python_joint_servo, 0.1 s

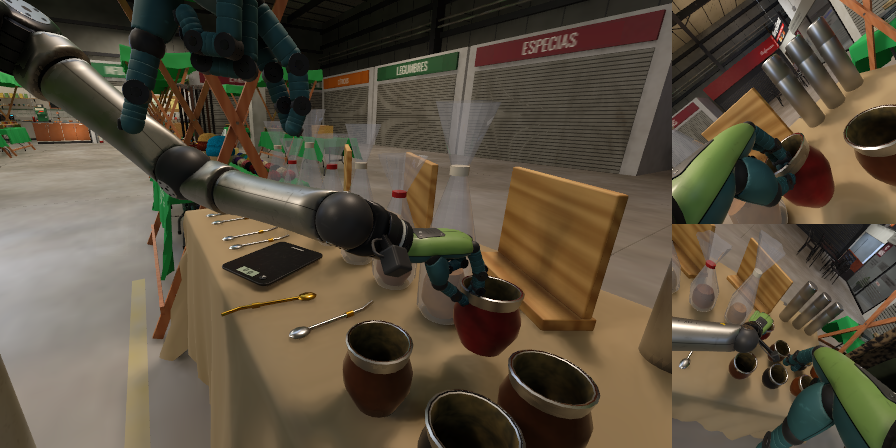R joints 70 32 -54 115 54 -96 46, 523 -70 371, 0 0 -100, 94 35 0, 96, tips 15 -12 123, 24 105 124, 6 106 125, -10 40 67, -21 39 59. L joints 49 1 -42 47 -29 -50 71, 798 106 127, 46 15 -88, -84 -27 -48, 0, tips 15 -39 123, 23 -53 125, 9 -52 125, -10 -40 62, -21 -40 55. Camera 642 -323 371, -9 95 -31, 100 10 1
right.servo_j([1.227, 0.552, -0.936, 2.001, 0.948, -1.674, 0.804])
right.gripper.move(0.096)
right.move_thumb(0.015, -0.012, 0.123)
right.move_index(0.024, 0.105, 0.124)
right.move_middle(0.006, 0.106, 0.125)
right.move_ring(-0.010, 0.040, 0.067)
right.move_little(-0.021, 0.039, 0.059)
left.servo_j([0.854, 0.009, -0.730, 0.827, -0.508, -0.879, 1.239])
left.gripper.move(0.000)
left.move_thumb(0.015, -0.039, 0.123)
left.move_index(0.023, -0.053, 0.125)
left.move_middle(0.009, -0.052, 0.125)
left.move_ring(-0.010, -0.040, 0.062)
left.move_little(-0.021, -0.040, 0.055)

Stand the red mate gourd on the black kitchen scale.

right.move_middle(0.005, 0.106, 0.125)
left.servo_j([0.854, 0.040, -0.712, 1.000, -0.461, -1.004, 1.142])
left.move_thumb(0.018, -0.065, 0.111)
left.move_index(0.020, -0.039, 0.118)
left.move_middle(0.005, -0.038, 0.117)
left.move_ring(-0.010, -0.040, 0.059)
left.move_little(-0.021, -0.040, 0.053)
